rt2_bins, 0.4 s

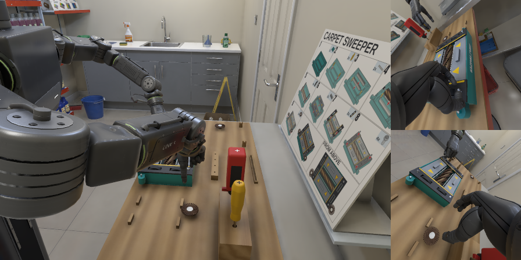R 474 -133 145, 0 0 -100, 31 95 0, 58, tips 12 6 104, 20 77 106, 5 76 105, -9 34 55, -18 33 50. L 408 247 71, 0 0 -100, -26 97 0, 8, tips 14 -24 91, 15 -53 92, 5 -36 60, -8 -34 54, -18 -33 49. Base. Camera 397 -694 548, 16 88 -44, 99 -17 1

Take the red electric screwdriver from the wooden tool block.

0 169 105 180 128 129 132 76 128 123 128 128 127 128 128 128 128 128 128 128 128 128 128 162 118 147 89 118 120 224 128 128 128 128 128 128 128 128 128 128 128 128 128 128 128 128 128 128
